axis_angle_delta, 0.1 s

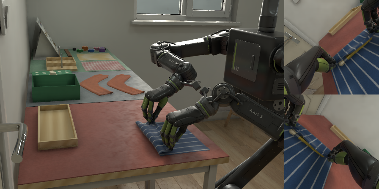R 491 23 29, 25 3 -97, 96 16 25, 0, tips 15 43 126, 22 55 127, 4 53 126, -13 51 122, -28 52 109. L 498 215 29, 25 -5 -97, -95 17 -25, 0, tips 14 -39 125, 22 -51 126, 4 -53 125, -13 -51 122, -28 -52 109. Base. Camera 874 1030 476, -31 -90 -31, -95 31 4

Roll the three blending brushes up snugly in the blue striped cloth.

right gripper: 2.0; thumb: 0.1 -1.4 -0.1; index: -0.1 1.0 -0.1; middle: 0.0 1.2 -0.1; ring: 0.0 1.6 0.1; little: 0.0 1.9 0.0
left position: 0.0 0.0 0.0; gripper: 2.2; thumb: 0.1 1.3 0.0; index: -0.1 -1.6 0.1; middle: 0.0 -1.2 0.0; ring: 0.0 -1.6 0.0; little: 0.0 -1.6 0.0
base: 0.0 0.0 0.0
